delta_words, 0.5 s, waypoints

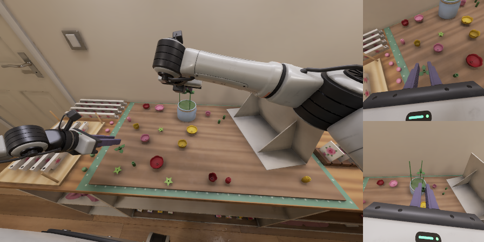R 28 249 460, 20 64 74, 96 0 -26, 13. L -298 434 328, 28 76 58, 90 0 -43, 28. Base. Camera 519, 0 69 72, 100 0 0

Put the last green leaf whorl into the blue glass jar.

R down 2 away 1 close 4 L left 5 down 12 near 5 tipaway 0 B500500500
